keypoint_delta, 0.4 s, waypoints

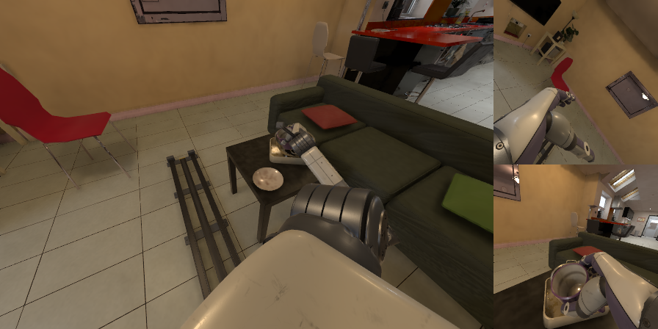R 194 453 664, -25 77 59, 56 -38 73, 70, tips 15 4 125, 21 89 126, 4 90 125, -13 85 121, -27 86 109. L -409 1 191, 25 11 96, 97 -10 -24, 96, tips 15 12 123, 21 -106 124, 4 -106 125, -13 -107 122, -28 -104 102. Base. Camera 1149, 0 69 72, 100 0 0

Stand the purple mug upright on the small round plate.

R474610438413434461393502457t502537495i499480499m501489499r501495499 L500500500 B500500500
